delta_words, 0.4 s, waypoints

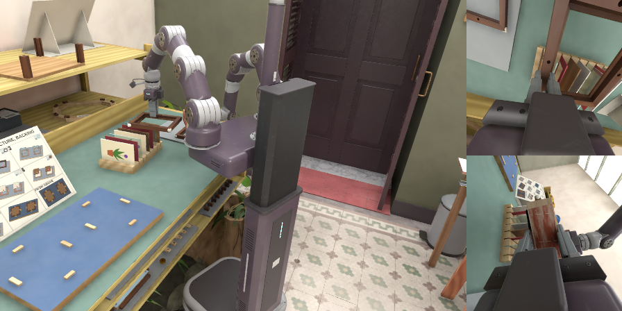R -152 605 1501, -74 -8 -66, 9 -100 1, 50. L -329 599 1530, 1 100 0, -20 0 -98, 15. Base. Camera 786, 3 46 89, 100 -6 0

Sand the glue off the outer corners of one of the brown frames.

R left 10 away 39 tipaway 0 close 8 L left 43 up 1 near 35 tipnear 1 ccw 42 close 15 B500500500
